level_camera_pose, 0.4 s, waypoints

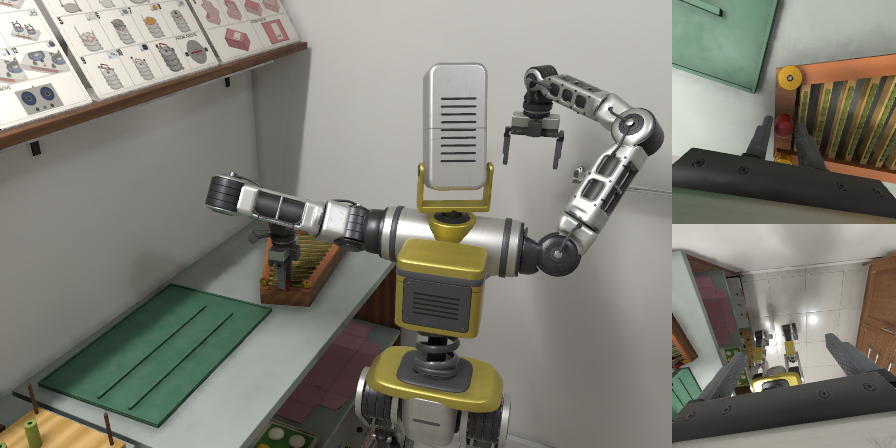R 487 526 1495, 0 100 0, 95 0 -30, 110. L -153 888 1529, 0 100 0, 31 0 95, 32. Base. Camera 960, 0 42 91, 100 1 0
R622631624500600500595500470110 L462722632500600500531500595032 B500500500

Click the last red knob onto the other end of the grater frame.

L462717632
